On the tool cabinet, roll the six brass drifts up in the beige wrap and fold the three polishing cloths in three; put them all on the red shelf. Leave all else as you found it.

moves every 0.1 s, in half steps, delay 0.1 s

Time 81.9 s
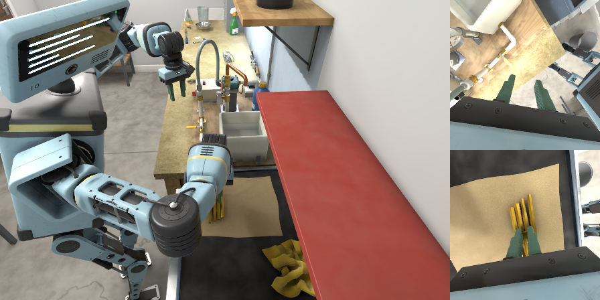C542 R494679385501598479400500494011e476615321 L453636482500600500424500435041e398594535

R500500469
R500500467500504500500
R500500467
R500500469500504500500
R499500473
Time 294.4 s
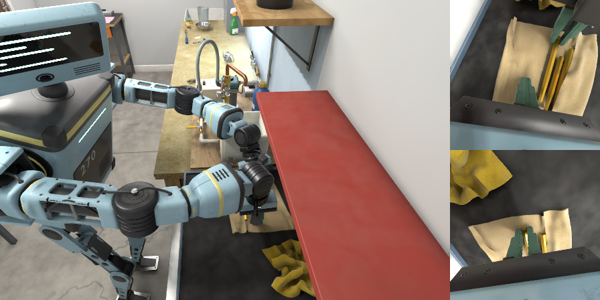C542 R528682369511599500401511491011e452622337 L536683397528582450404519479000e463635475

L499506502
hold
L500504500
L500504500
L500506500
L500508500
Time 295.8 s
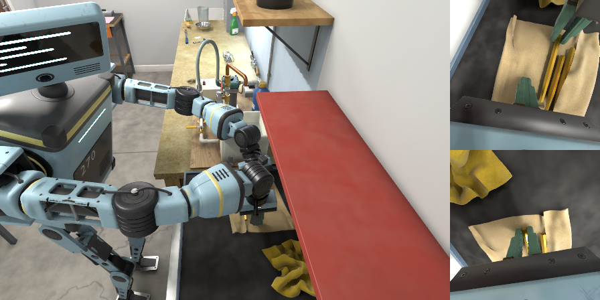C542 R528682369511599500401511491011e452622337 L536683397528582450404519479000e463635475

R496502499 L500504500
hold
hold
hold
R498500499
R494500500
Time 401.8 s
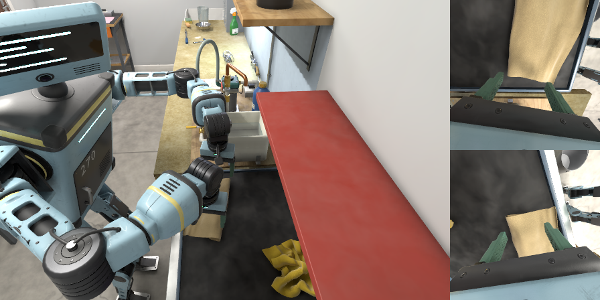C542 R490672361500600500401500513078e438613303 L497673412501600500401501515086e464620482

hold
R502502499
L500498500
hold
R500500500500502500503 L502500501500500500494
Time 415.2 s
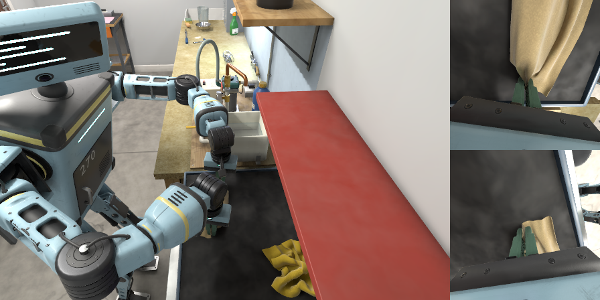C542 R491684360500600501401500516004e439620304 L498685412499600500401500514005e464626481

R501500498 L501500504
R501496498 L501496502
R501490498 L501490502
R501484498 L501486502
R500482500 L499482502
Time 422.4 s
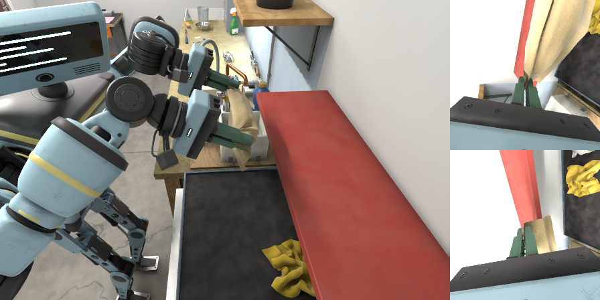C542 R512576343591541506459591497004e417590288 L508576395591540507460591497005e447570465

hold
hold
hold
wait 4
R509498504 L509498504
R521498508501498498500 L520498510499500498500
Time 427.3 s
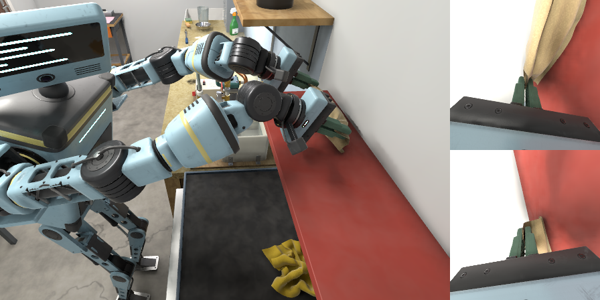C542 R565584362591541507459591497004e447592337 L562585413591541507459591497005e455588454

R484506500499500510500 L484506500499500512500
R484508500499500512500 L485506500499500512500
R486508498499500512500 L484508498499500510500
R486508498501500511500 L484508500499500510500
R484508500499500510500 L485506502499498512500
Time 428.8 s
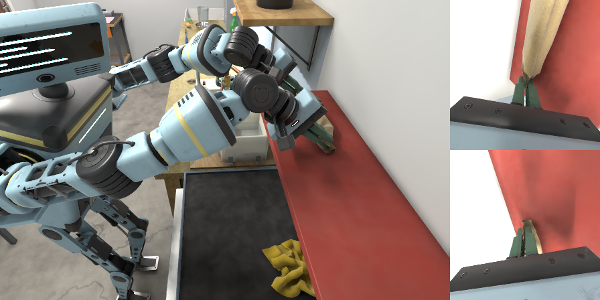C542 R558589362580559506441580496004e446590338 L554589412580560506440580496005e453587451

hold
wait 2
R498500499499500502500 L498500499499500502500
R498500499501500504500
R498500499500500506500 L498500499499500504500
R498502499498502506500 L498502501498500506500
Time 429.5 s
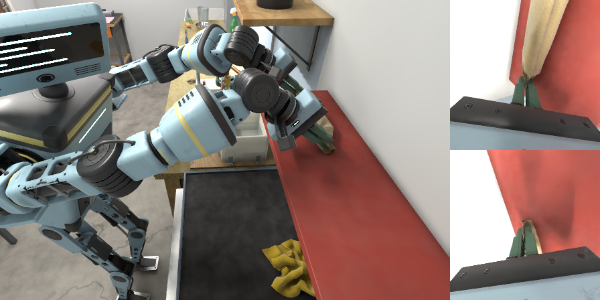C542 R557590361579561506439579496004e446589341 L554590412579561506439579496005e453587450

R496504501498502508500 L496502501498500506500
R496504499498500508500 L496504499500500506500
R496502501
R496502499499500502500 L498500499499500502500
R499502498501500502500
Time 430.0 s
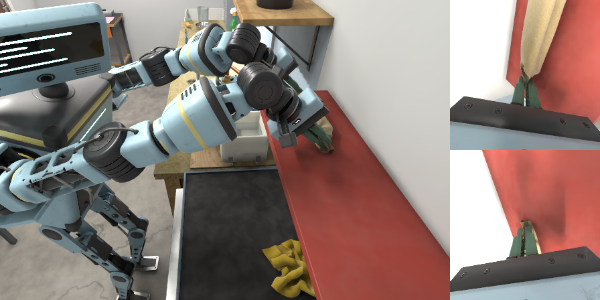C542 R557590361576565505435576495004e446588346 L553591412576565505435576495005e450587444

L498500499
hold
hold
hold
R500502500500500500516 L500500500500500500515
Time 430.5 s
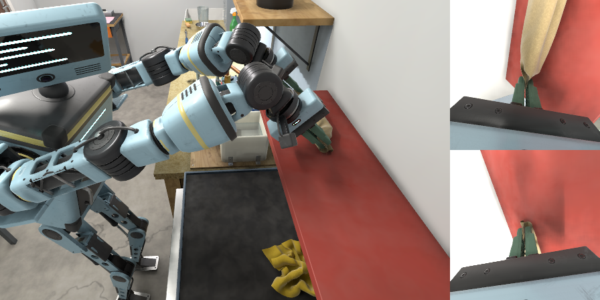C542 R557591361575566506434575496004e446588348 L553591412576565505435576495005e451587445

R500502500
hold
hold
hold
hold
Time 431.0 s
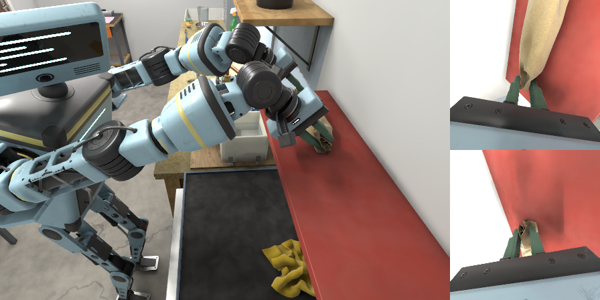C542 R556590361576565506435576496019e446587347 L553591412576565505435576495020e451587445

hold
hold
R502508499 L502498501
R502506492499500502500 L500498506
R500504485 L497496512502500501500
R497500481498500499500 L495492519
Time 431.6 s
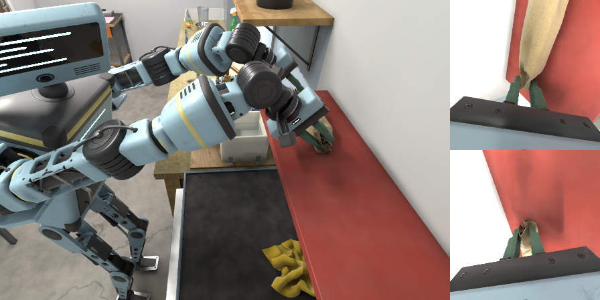C542 R556590361575565506435576496019e446587348 L553590413576565505435576495020e452587447

R492494477 L490488516e506482547
R486488476 L482486514e505482551
R481482485501500498500 L478482513
R480486490501500498500 L479484511501500498500
R479482492501500498500 L480480505
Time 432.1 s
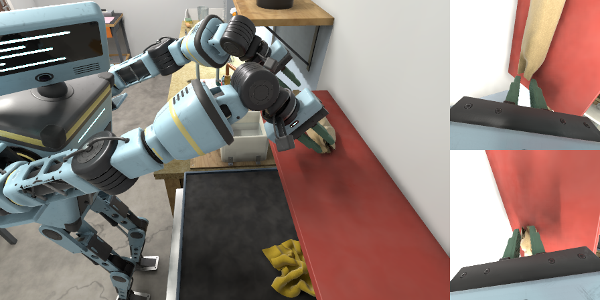C542 R553587356576565505436576495020e444587334 L549587417576565506435576496020e454583461

R479480494501500498500 L479482501499500498500
R478480496501500498500 L478482498
R478480498501500498500 L478480498501500498500
R477480500501500498500 L478480496
R478480498501500498500 L480482499501500498500
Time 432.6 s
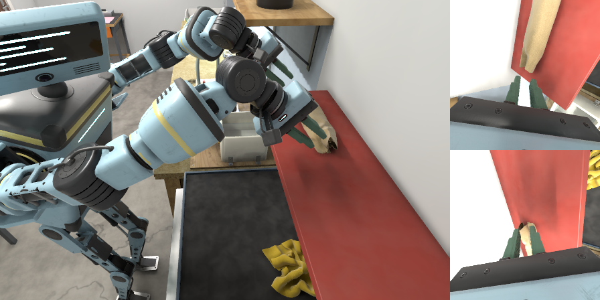C542 R547582355578563505437578495020e441585326 L543581417577563506437578496020e453580465

R480482499 L480482499
R482482499501500498500 L482482499
R484486500 L484486500
R488490499 L488490499501500498500
R494494500 L492494498
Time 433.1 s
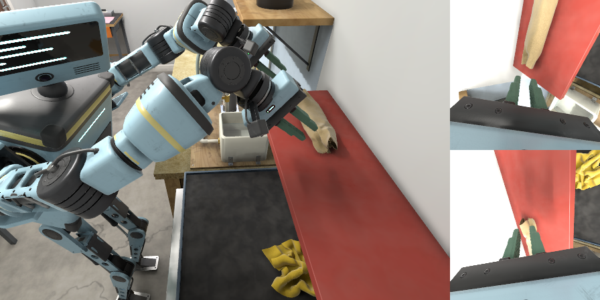C542 R542577354579562505438579496020e439583322 L538577417578562506438578496020e452577468

R498496501 L498496501
L499498502
R500500500
hold
R496500499500500500508 L499500498500500500506
R482504497501500498500 L488504491
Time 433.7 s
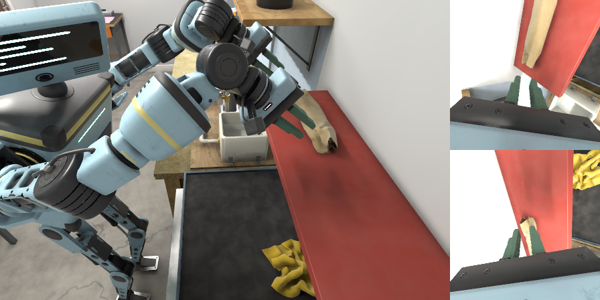C542 R541576355578562505438579496020e439583322 L537576417579562506439579496021e452577468

R464508495499500496500 L474508483499500498500
R447514488500500494500 L460510473500500494500
R437518489502500492500 L452514469e497494512
R430526490 L446520469501500498500e494492513
R428534489501500502500 L443524474
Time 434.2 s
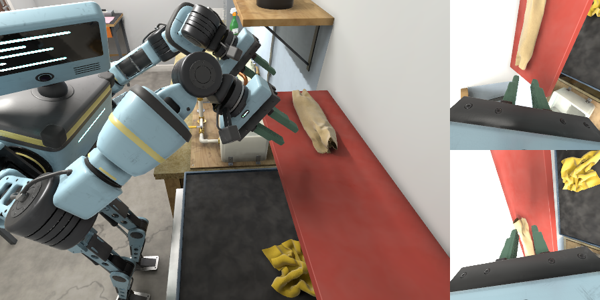C542 R529580353582557505443582496028e431587304 L528579411581559506441581496026e451576471

R428538489503502505500 L439528482499500502500
R430542490503502505500 L438530486498502506500
R438550492502502507500e466518456 L439536490500500508500
R447560490504502509500e469514463 L442540493500500508500
R463570492503504511500e481522472 L446544494499500510500
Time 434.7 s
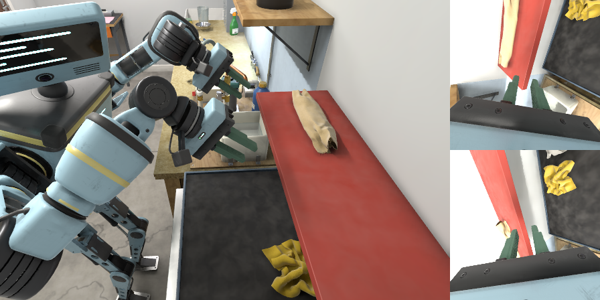C542 R510592350580560505440580499028e422592291 L511587406579561505439579496026e452576476

R479580494503504513500e494530482 L453552496500500515500
R490578497505504514500 L461550498499500520500
R497586497505504514500 L469560500499500527500
R499584498503504511500 L473562501499500529500
R497582497503504511500 L477564502499500529500
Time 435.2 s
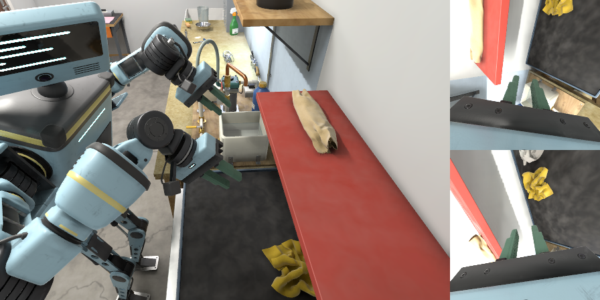C542 R506613348573569505431572504028e421600287 L500602405567574504426567495026e455582477

R497582497503504513500 L479566503499500529500e513528506
R501582496503504513500 L479566503499500529500e512528509
R505582497503504511500e505526497 L481566503497500528500
R509582498504502509500e506526500 L482568506497500528500
R515574498503502505500 L486562507499500529500
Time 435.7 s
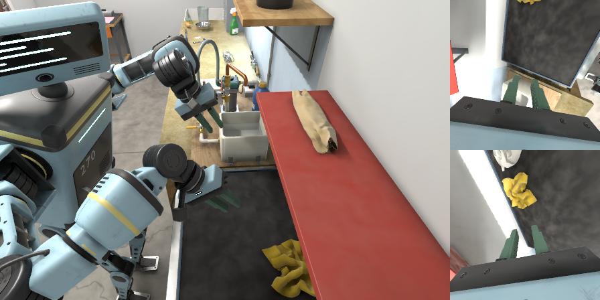C542 R507636348565576504424564509028e422608286 L494620406545589503411545494026e459591479

R521578497503504505500 L488566507499500529500
R525578498501504504500 L490568508499500527500
R525576500501502504500 L492568508499500527500
R525576500503502505500 L493566511499500529500
R525574498503504503500 L493564511497500528500
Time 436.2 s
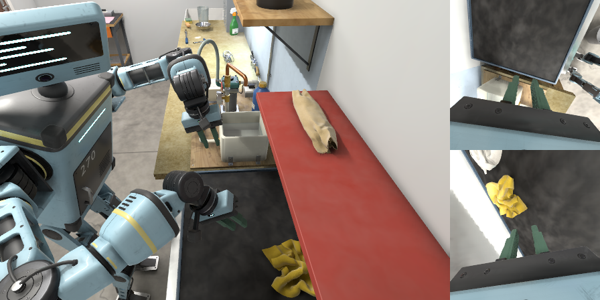C542 R513657347561579504421560512028e427617289 L491638408520598501402520494026e462603481

R523566500501504502500 L494558509498500524500
R519556499501502502500e513518514 L496548507499500520500
R513542497501502502500 L497536505500500515500
R509530498 L497524503499500510500
R504518499 L498514501
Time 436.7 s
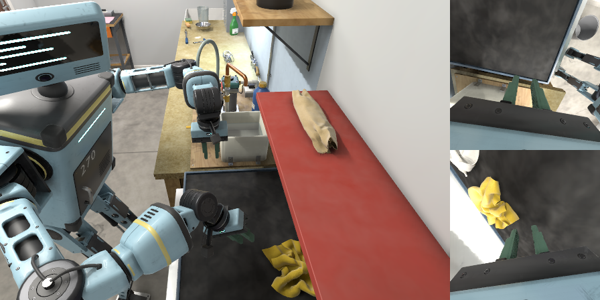C542 R518671347559581504420558515028e429622292 L490651410502600500400502493026e463610482

L499504502
hold
hold
R504504499
R511508499502502501500
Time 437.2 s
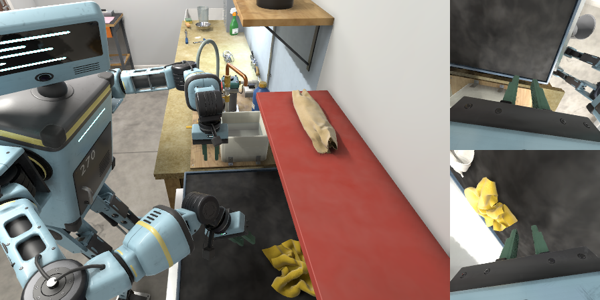C542 R519674347559581504420558515028e430623292 L489652411500600500400500493026e463612482

R515510498
R517512498502502501500
R518514496504502501500
R518514496504504501500
R518512496
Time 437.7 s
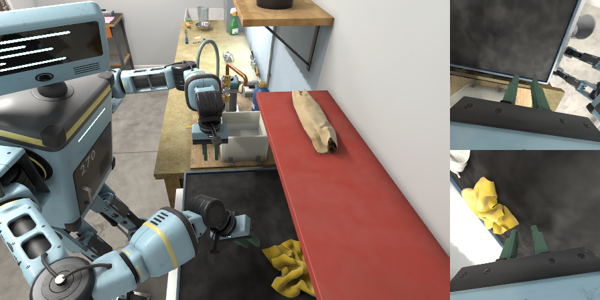C542 R523677346558581504420557518028e432625295 L490652411500600500400500493026e463612482

R515510498502502501500
R511508499
R507506498
R504502499
hold
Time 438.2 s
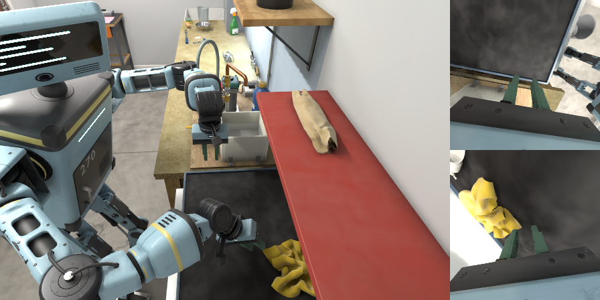C542 R526679345558581505420556520028e433626296 L490652411500600500400500493026e463612482

hold
hold
R502502499500502506503
R504502499499502512500
R508500500499502518495
R509502498500502523500
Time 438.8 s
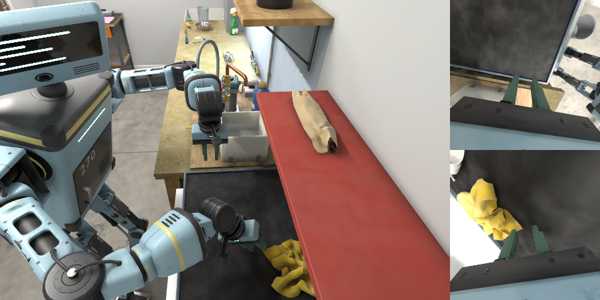C542 R527679345553585504417551521030e436625299 L489652411500600500400500493026e463612482

R509502498500502525500
R509502498499504527500
R508502500499504527500
R508504500497502526500
R509506498497500526500
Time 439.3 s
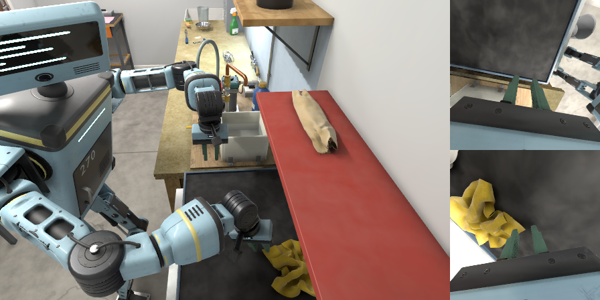C542 R530680345531595502407530523026e444624312 L490652411500600500400500493026e463612482

R509510498499500527500
R506512500498500522500
R506510500497500518500
R504508499498500514500
R502506501499502510500
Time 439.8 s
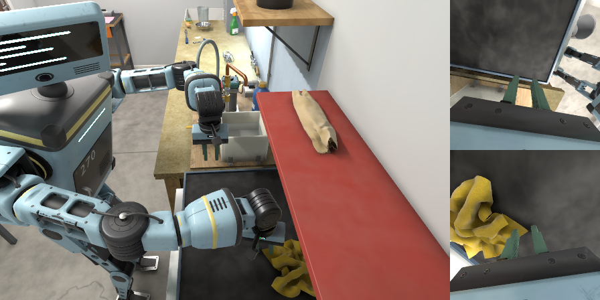C542 R532682345511599501403510523026e450625330 L490652411500600500400500493026e463612482

R501502498498500506500
R501500498
hold
hold
hold
R500502500
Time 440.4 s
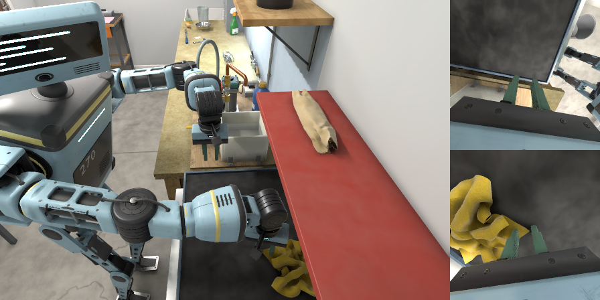C542 R532683345507600500403507523026e451625335 L490652411500600500400500493026e463612482

R500504500
R500506500
R500506500
R500504500
R500506500
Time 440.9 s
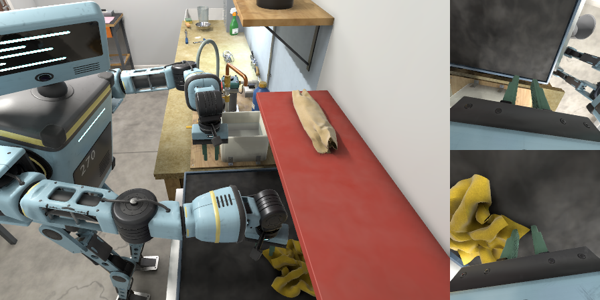C542 R532684345507600500403507523026e451625335 L489652411500600500400500493026e463612482

hold
R500500500
hold
hold
hold
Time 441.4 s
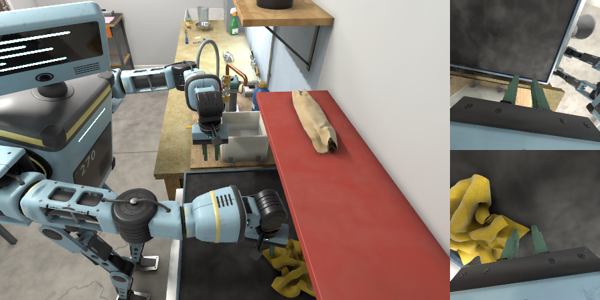C542 R532684345507600500403507523026e451625335 L489652411500600500400500493026e463612482

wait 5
R498498499500502500491
R494498500
R496500501500500500500
hold
R499500502
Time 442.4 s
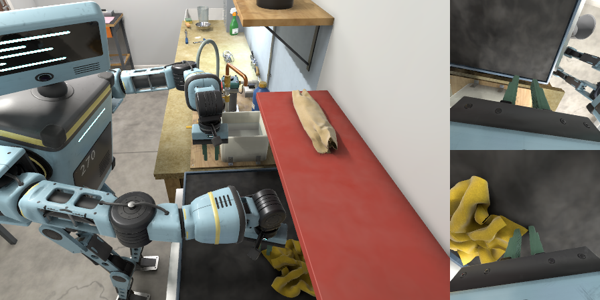C542 R531684345507600500403507523017e451625333 L489652411500600500400500493026e463612482

hold
hold
hold
R496500501500500500491
R491500502
R494500500500500500496
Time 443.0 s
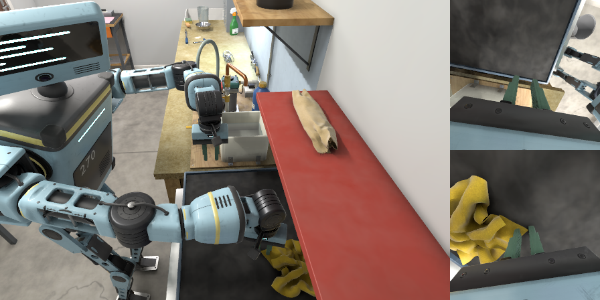C542 R530684345507600500403507523007e450625330 L490652411500600500400500493026e463612482

hold
hold
hold
hold
hold
R496500501500500500495
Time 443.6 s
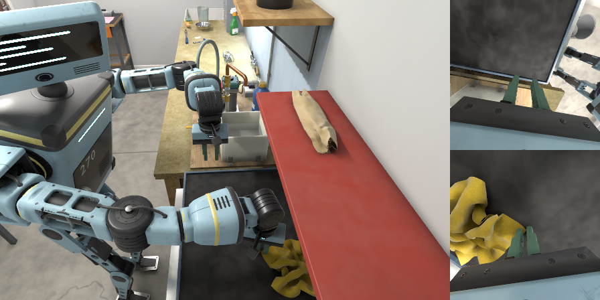C542 R530684345507600500403507523009e450625330 L490652411500600500400500493026e463612482

R493500502
hold
hold
hold
R500494500501500502500
R501488498501498504500
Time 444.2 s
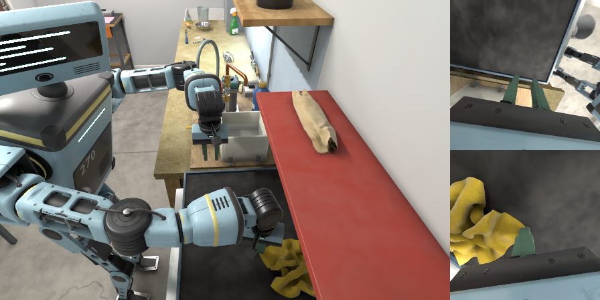C542 R529684345507600500403506523000e450625328 L490652411500600500400500493026e463612482

hold
hold
R500500500
R500500500
R500500500500500500528
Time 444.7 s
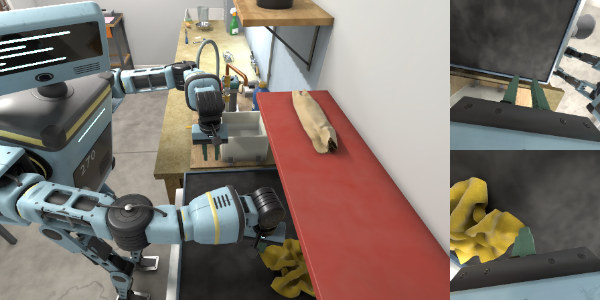C542 R529682345505600501403505522000e450624330 L490652411500600500400500493026e463612482

R502500499
R506500500
R508502500499500502500
R511502499
R509500498499502502500
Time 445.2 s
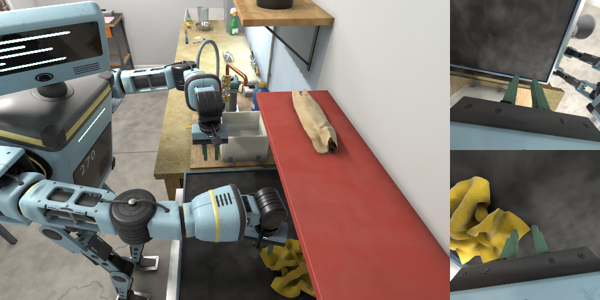C542 R531682345504600501403504522028e452625336 L490652411500600500400500493026e463612482

hold
hold
hold
hold
hold
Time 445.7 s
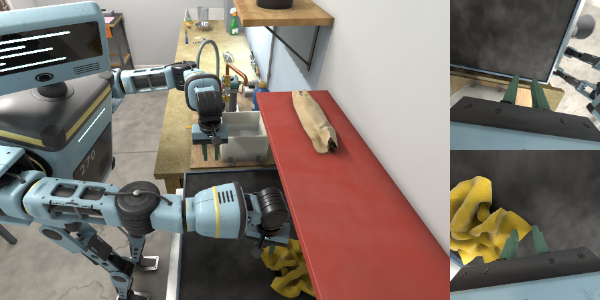C542 R531682344504600500403503523028e452624340 L489652411500600500400500493026e463612482

R504506501500498500496
R504510501e504506547
R501508502e502504532
R501502498498500499500
R501500498
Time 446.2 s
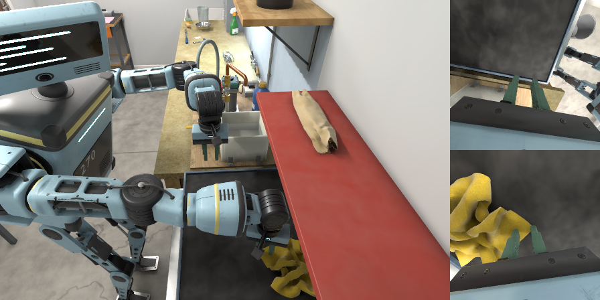C542 R532683345504600500403503522024e453625346 L490652411500600500400500493026e463612482

hold
hold
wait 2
R500502500
R500504500
R500506500
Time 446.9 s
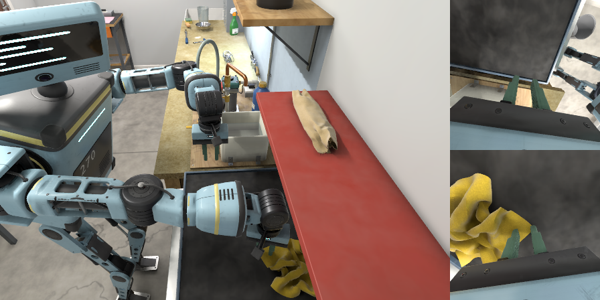C542 R532684345504600500403504522024e453625346 L489652411500600500400500493026e463612482

R500500500
hold
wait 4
R500500500500500500490
R498502499500500500490
R498504501
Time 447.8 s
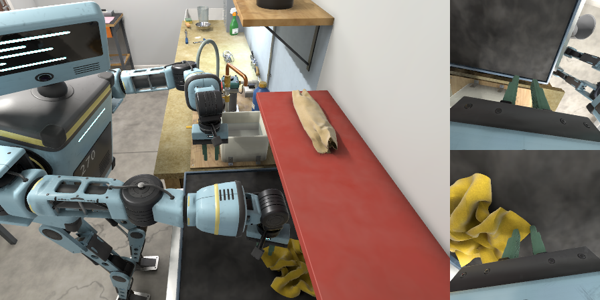C542 R532684345504600500403503522014e453625345 L490652411500600500400500493026e463612482

R498506501
R498508499
hold
hold
R498508499500500500495
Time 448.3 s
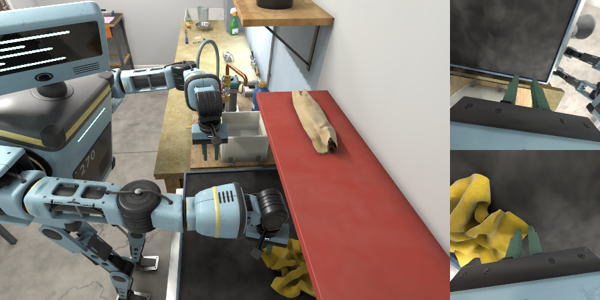C542 R531684345504600500403504522014e452625341 L489652411500600500400500493026e463612482

hold
R498506499
hold
hold
R498506499
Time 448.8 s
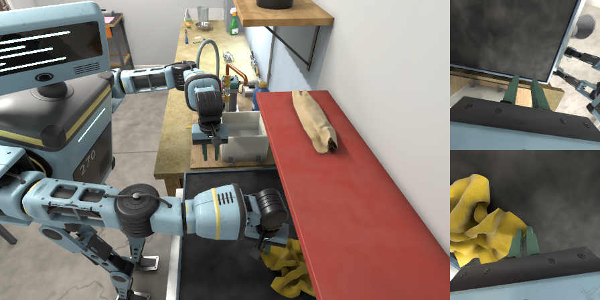C542 R531684345504600500403504522007e452625338 L489652411500600500400500493026e463612482

hold
hold
R500506500500500500495
R498506501
hold
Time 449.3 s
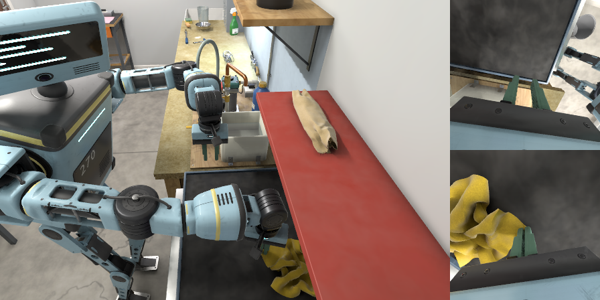C542 R531684345504600500403504522000e452625336 L489652411500600500400500493026e463612482

R498506501
hold
R498506499
hold
hold
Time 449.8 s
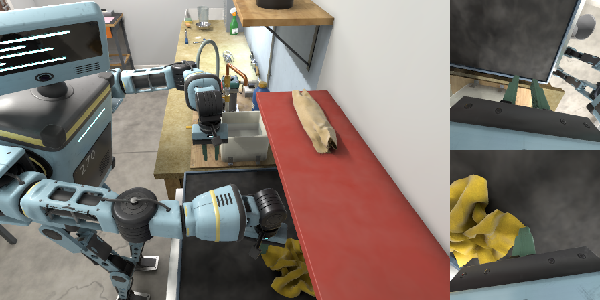C542 R530684345504600500403504522000e451625335 L489652411500600500400500493026e463612482

R500496500500506500524
R499492498502512499500
R501488496503518497500
R501488498503524497500
R500492500502528499500
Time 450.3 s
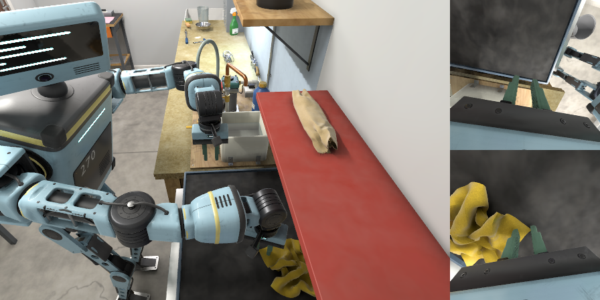C542 R530682344506600501407505535024e451624331 L489652411500600500400500493026e463612482

R502498499504532501500
R502500499504532501500
R502500499504532501500
R502500499504532501500
R502500499504532501500
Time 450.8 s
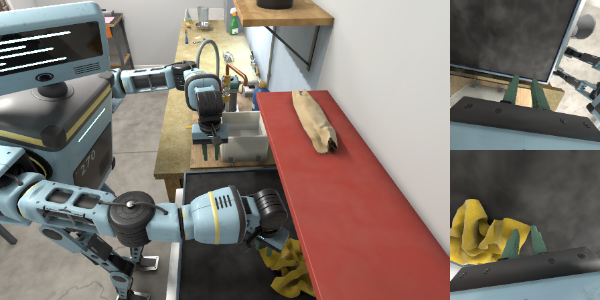C542 R531681344506600503421503562024e451624333 L490652411500600500400500493026e463612482

R502500499504532501500
R502500499504532501500
R502502499504530501500
R502502499502530501500
R502504499500532500500
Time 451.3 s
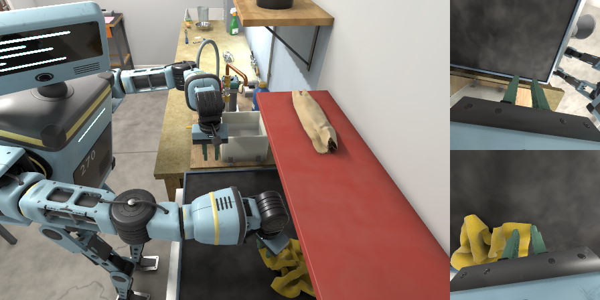C542 R532681344506600505443500582024e451624334 L490652411500600500400500493026e463612482

R504506499500532500500
R504508499500528500500
R502508499500524500500
R502506499500518500500
R502504499500512500500
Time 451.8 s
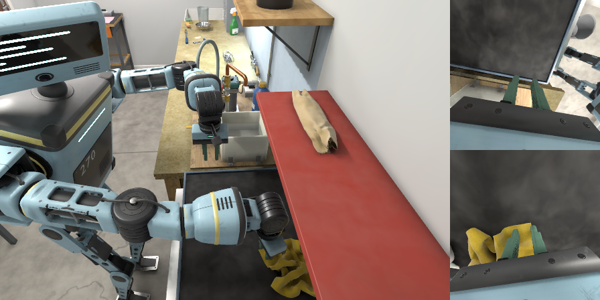C542 R532683343507600503465499594024e451625335 L490652411500600500400500493026e463612482

hold
hold
hold
R500502500498500499500
R502504499
hold
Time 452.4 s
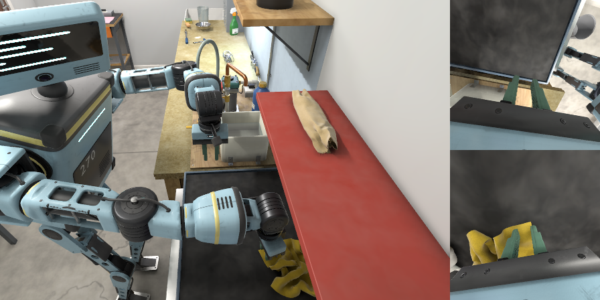C542 R533683343508600502467500594024e452625337 L489652411500600500400500493026e463612482

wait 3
R500502500
R500504500
R500506500
hold
R500500500
hold
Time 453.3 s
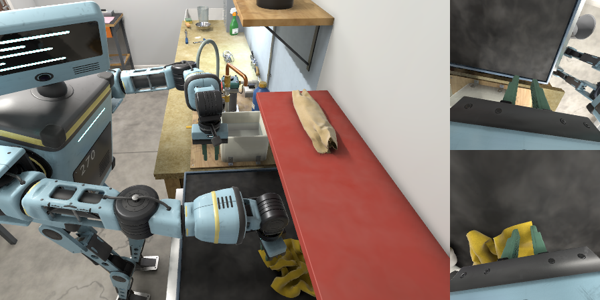C542 R533684343508600502467500594024e452626337 L489652411500600500400500493026e463612482

hold
hold
hold
hold
R500502500500500500492
R500504500
